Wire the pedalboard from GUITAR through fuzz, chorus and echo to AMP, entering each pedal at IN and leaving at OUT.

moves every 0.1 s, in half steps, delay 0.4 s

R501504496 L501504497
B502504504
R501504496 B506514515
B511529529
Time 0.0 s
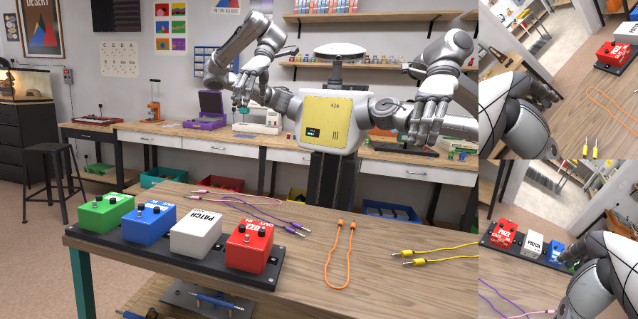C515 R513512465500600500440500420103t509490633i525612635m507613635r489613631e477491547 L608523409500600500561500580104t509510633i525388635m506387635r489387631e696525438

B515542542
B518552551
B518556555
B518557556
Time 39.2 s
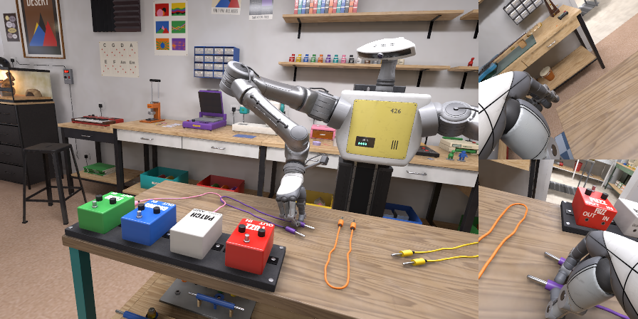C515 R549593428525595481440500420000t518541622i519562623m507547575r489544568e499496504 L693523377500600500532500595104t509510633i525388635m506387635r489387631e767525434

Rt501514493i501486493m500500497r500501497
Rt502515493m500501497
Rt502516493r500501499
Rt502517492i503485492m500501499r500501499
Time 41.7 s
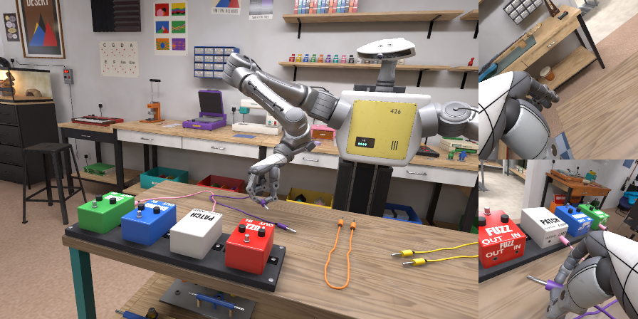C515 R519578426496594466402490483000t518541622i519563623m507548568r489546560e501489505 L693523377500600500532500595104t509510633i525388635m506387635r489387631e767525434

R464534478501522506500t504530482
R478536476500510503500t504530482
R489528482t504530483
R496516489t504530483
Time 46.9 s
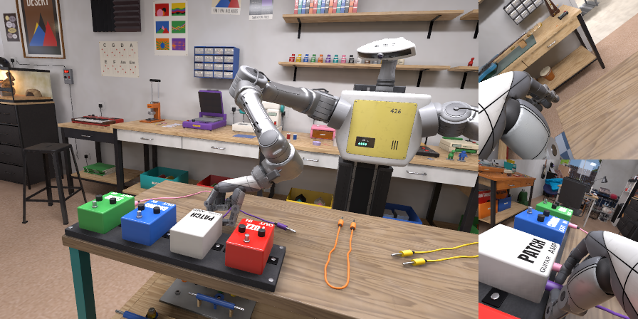C515 R492585409471592474408481535001t518539623i519564624m507548568r489546560e508500483 L693523377500600500532500595104t509510633i525388635m506387635r489387631e767525434

Rt499496500m500498508r500497507
Rt500499500i500499500m500499508r500498507
R498494499i500498500m500500506r500499506
R498486493
R502472501499498502500r500500502
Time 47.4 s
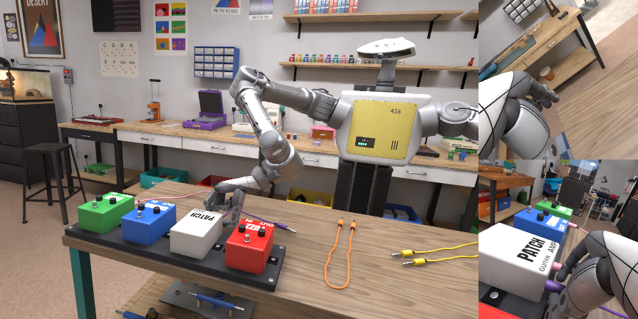C515 R492586410471592474408481535009t517533623i518570624m507547572r489545563e508500484 L693523377500600500532500595104t509510633i525388635m506387635r489387631e767525434

R509460514500494500500i500501500m500501501
R521464526500482497500t500498500i500502500
R533480530499468494500
R546496535500452493500
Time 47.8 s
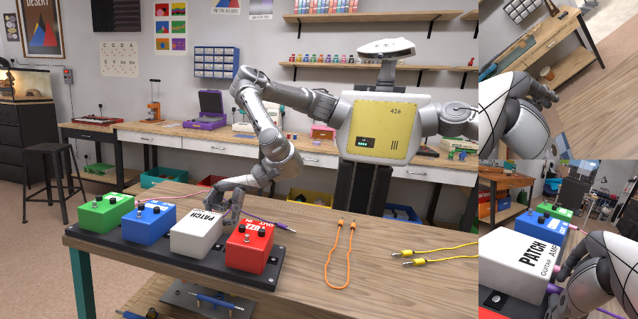C515 R492583409471592474408481535009t517533623i518569624m507546579r489543571e509500484 L693523377500600500532500595104t509510633i525388635m506387635r489387631e767525434

R556500538502438491500
R566502543503430490500
R570502543504426488500
R570502543506426489500
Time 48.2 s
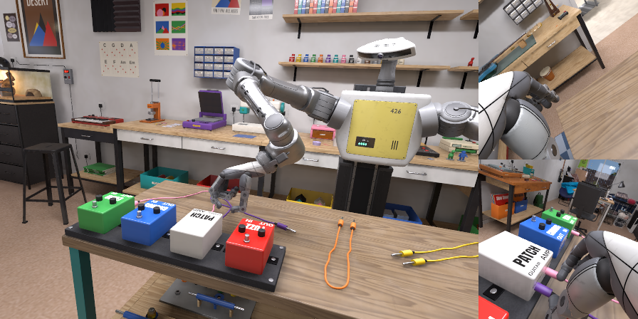C515 R497577413478593469403483519011t516531622i518571624m507547580r489543571e505494491 L693523377500600500532500595104t509510633i525388635m506387635r489387631e767525434

R568502542506426489500e483482585
R562502537507432490500
R556502532506442492500
R543512520505458494500
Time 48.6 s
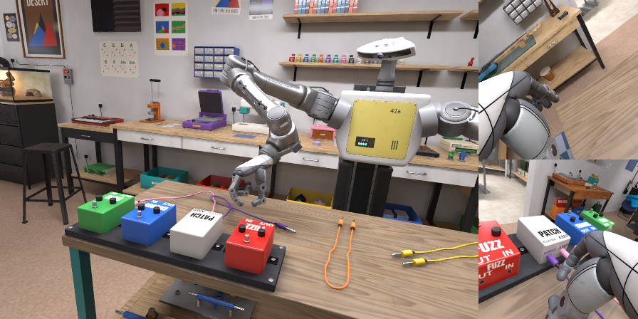C515 R512577422501594466406490469012t516531622i518571624m507547580r489543571e499490509 L693523377500600500532500595104t509510633i525388635m506387635r489387631e767525434

R531524509504474495500
R517530501502486497500
R511528498
R506518499
